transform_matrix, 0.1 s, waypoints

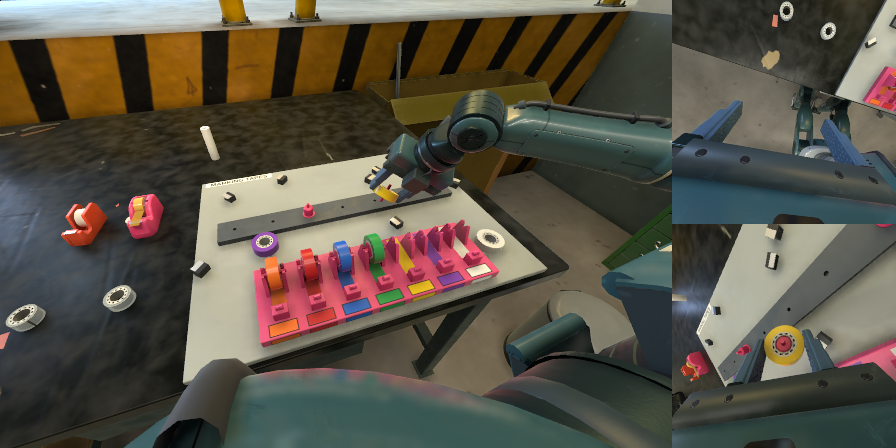R 457 -285 99, 51 21 -83, -44 -77 -46, 51. L 290 337 312, 0 0 -100, 0 -100 0, 110. Base. Head -22 45. Camera 105 -30 417, 66 -26 -70, -37 -93 0
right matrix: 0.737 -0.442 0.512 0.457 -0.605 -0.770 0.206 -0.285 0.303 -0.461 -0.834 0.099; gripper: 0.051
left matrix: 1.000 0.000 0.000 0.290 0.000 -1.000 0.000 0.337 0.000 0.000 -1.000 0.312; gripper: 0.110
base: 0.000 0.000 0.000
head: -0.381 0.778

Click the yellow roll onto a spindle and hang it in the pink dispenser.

right matrix: 0.605 -0.711 0.359 0.408 -0.790 -0.482 0.378 -0.276 -0.096 -0.512 -0.853 0.113; gripper: 0.041
left matrix: 1.000 -0.001 0.001 0.289 -0.001 -1.000 0.000 0.336 0.001 0.000 -1.000 0.312
head: -0.377 0.777
